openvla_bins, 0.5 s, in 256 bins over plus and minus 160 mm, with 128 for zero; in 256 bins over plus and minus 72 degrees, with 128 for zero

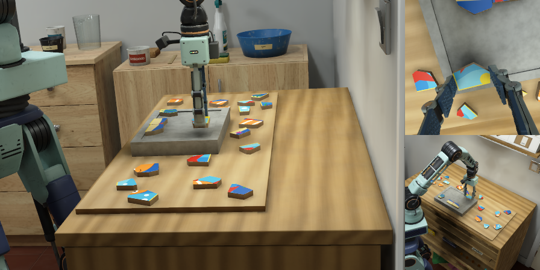R -4 -51 1549, 7 95 30, 9 -30 95, 59. Base. Camera 491, -7 -95 -29

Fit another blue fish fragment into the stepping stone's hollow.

129 132 125 128 132 129 92 128 128 128
